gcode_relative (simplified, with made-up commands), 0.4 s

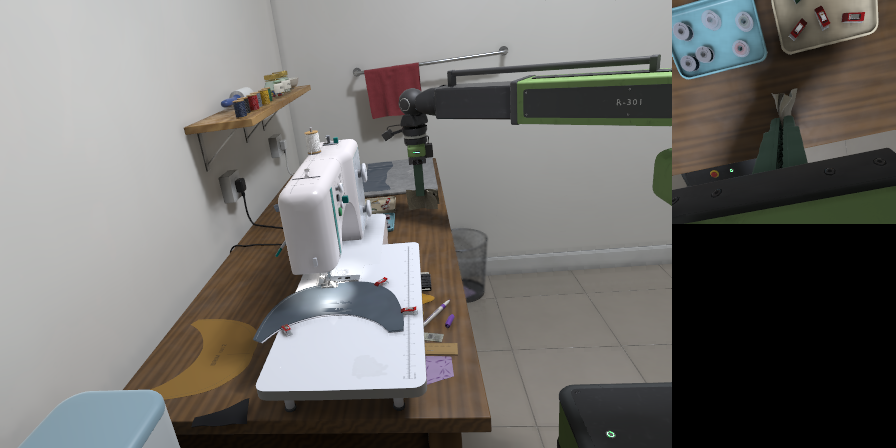R 608 -435 809, 0 0 -100, 0 -100 0, 3. Camera 602 919 1253, 18 -92 -35, -98 -14 -15

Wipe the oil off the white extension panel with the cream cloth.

G91 G1 X-0.1 Y0.0 Z-39.9 A0.0 B0.0 C0.0 S5.5
